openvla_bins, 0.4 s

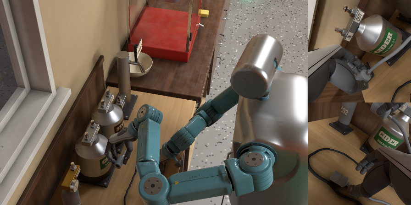R -12 296 1652, -5 87 49, -98 -13 13, 41, tips 15 18 124, 21 74 126, 4 74 125. L -127 207 1557, -6 92 39, 99 12 -12, 19, tips 9 -25 124, 24 -57 126, 4 -62 125. Base. Camera 2148, 1 -73 -68

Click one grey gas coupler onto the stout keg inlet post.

127 159 131 128 128 128 70 128 132 128 128 122 128 128 123 128 128 128 128 128 128 128 12 129 128 128 128 129 127 128 128 128 128 128 128
